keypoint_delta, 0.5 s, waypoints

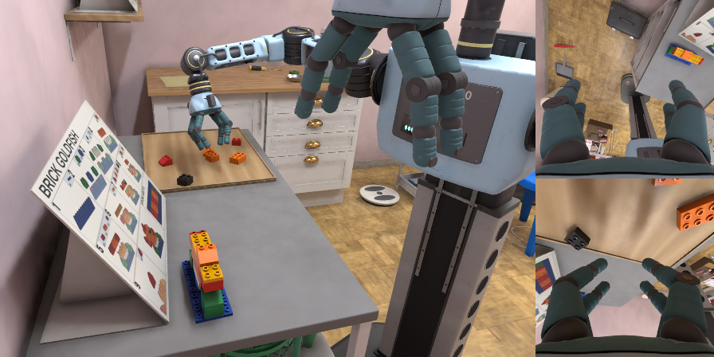R -133 402 1014, 26 91 -33, 78 0 62, 44, tips 19 -30 131, 19 31 131, -19 30 131, -19 -30 131. L 95 105 331, 0 100 0, -61 0 79, 112, tips 19 66 131, 19 -66 131, -19 -66 131, -19 66 131. Base. Camera 511, 2 45 89, 100 -4 0

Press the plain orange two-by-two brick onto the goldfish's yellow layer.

R486538595514498501502497501t500500500i500500500m500500500r500501500 L500500500 B500500500
